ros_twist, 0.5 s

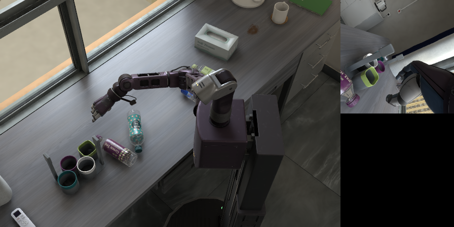R 527 -271 197, 47 4 -88, 52 79 31, 27, tips 13 12 105, 13 66 105, 5 37 62, -8 34 55, -18 33 50. Base. Camera 186 805 1747, 2 -58 -81, -100 -3 0

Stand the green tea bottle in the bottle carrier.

twist: {linear: {x: 0.017, y: 0.004, z: -0.185}, angular: {x: -0.01, y: 0.01, z: 0.02}}
gripper: {position: 0.023}
thumb: {thumb_x: 0.000, thumb_y: 0.001, thumb_z: -0.001}
index: {index_x: 0.000, index_y: 0.003, index_z: 0.000}
middle: {middle_x: 0.000, middle_y: 0.000, middle_z: -0.001}
ring: {ring_x: 0.000, ring_y: 0.001, ring_z: 0.001}
little: {little_x: -0.001, little_y: 0.000, little_z: -0.001}
cmd_vel: {linear: {x: 0.000, y: 0.000}, angular: {z: 0.000}}
